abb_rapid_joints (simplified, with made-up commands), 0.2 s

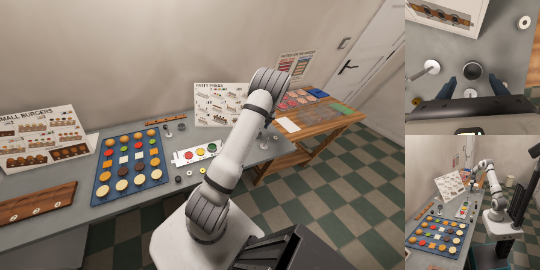R joints 79 43 84 0 53 -55, 183 -608 78, 0 0 -100, -40 -92 0, 76. Torso joints 539. Base. Head -43 47. Camera -18 95 690, 50 -47 -73, -68 -73 0
MoveAbsJ [78.6,43.4,83.7,0.0,52.9,-55.1], v10, fine, tool0;
g_MoveTo 76.0;
Set_torso [539.5];
Set_base [0.0,0.0,0.0];
Set_head [-43.2,47.1];

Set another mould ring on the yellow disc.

MoveAbsJ [78.4,43.6,83.8,0.0,52.2,-54.9], v20, fine, tool0;
